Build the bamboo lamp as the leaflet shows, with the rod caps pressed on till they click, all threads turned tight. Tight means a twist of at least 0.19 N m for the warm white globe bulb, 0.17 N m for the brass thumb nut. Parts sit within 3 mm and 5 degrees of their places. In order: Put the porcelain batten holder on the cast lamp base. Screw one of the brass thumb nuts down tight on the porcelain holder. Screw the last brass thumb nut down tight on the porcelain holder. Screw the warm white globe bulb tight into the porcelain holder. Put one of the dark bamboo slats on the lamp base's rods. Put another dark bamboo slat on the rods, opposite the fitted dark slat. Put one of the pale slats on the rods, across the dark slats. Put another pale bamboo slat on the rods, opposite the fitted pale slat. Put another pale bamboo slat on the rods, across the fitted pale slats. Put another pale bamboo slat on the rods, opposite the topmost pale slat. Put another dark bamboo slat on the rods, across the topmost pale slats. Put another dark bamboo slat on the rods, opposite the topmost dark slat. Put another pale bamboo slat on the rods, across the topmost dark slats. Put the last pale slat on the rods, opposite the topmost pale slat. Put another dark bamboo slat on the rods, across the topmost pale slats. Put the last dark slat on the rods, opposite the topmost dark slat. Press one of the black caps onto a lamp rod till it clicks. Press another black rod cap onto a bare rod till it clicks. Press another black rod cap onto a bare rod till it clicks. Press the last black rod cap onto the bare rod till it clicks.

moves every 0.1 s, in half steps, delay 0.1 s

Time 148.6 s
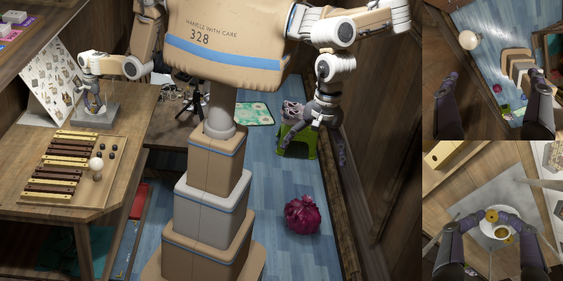C535 R395762668499600500417500556022t500479645i500517646e450688633 L580662474500600500408500540126t500575646i500426647e617585511

R502498503500394500500
R502498503500388500500t500501500
R501498502500386500500
R501498502500396500500t500499501i500501501
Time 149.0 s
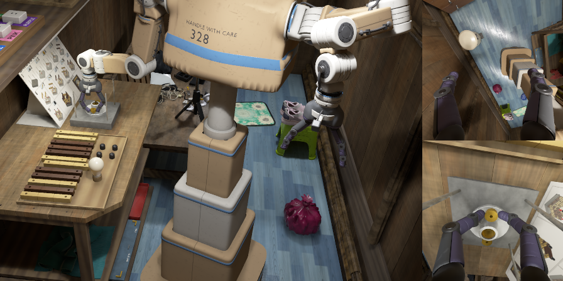C535 R395761668500600500401500483023t500478645i500517646e452688636 L580662474500600500408500540126t500575646i500426647e617585511

R500498503498438501500t500506498i500491497
R501498502498488501500t500514495i500480492
R500498500498544501500t500519493i500474488
R500498500499584498500i500476489
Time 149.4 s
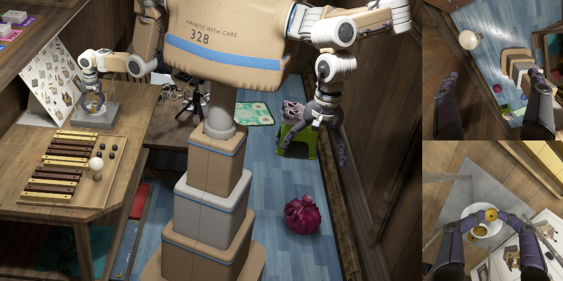C535 R395762669500600500409500459017t500480645i500514645e453688638 L580662474500600500408500540126t500575646i500426647e617585511

R501498502499606498500
R501498502500610500500t500515494i500479490
R502498499500610500500t500514495i500480491
R502498499500604500500t500510496i500485494
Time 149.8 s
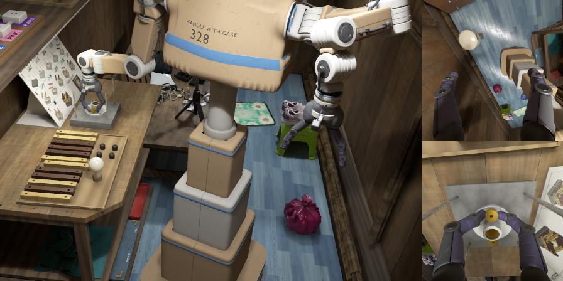C535 R395762669500600500406500534017t500481645i500515645e451688634 L580662474500600500408500540126t500575646i500426647e617585511

R502498499500568500500t500503499i500495498
R500498497500524500500t500499500i500501500
R500498497500464500500t500498500i500501500
R502498499500416500500t500498500
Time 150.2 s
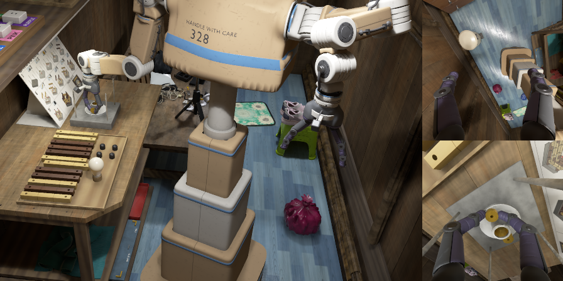C535 R395762669499600500418500557021t500480645i500517646e450688633 L580662474500600500408500540126t500575646i500426647e617585511

R501498502500394500500
R502498503500392500500
R502498503500390500500
R501498502500396500500t500499501i500501501
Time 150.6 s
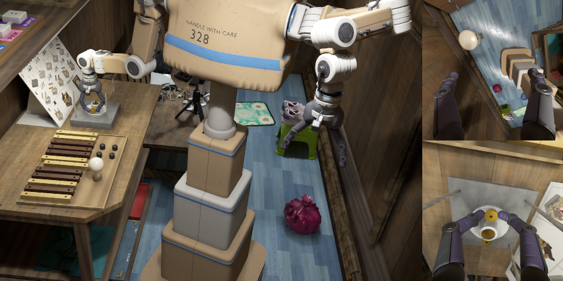C535 R395761668500600500401500483023t500478645i500517646e452688636 L580662474500600500408500540126t500575646i500426647e617585511

R501498502498438501500t500504499i500493498
R501498502498486501500t500512496i500482493
R501498502498544501500t500519493i500474487
R500498503500586500500t500517493i500475488
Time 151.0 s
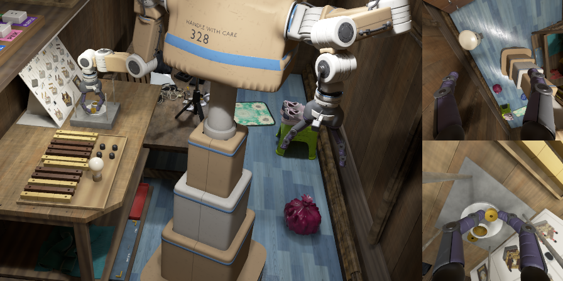C535 R395762669500600500412500453019t500479645i500515645e453688638 L580662474500600500408500540126t500575646i500426647e617585511

R500498503500604500500t500517494i500475488
R501498502500610500500t500516494i500476489
R501498502500608500500t500515495i500477490
R501498502499602498500t500511496i500483493
